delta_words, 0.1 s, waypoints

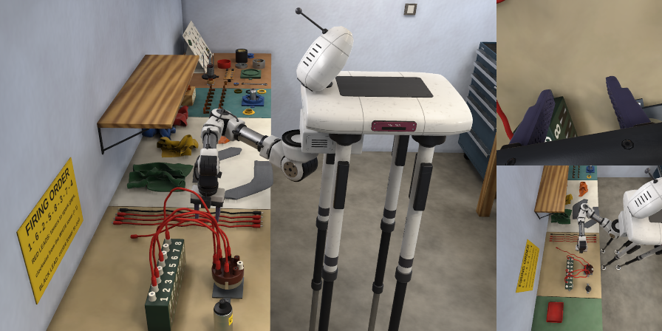R -146 1043 1487, -7 99 11, 99 8 -10, 60. Base. Camera 1202, 0 49 87, 100 0 0

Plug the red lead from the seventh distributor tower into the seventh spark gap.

R left 102 down 13 away 39 tipaway 5 ccw 25 tipright 1 B500500500
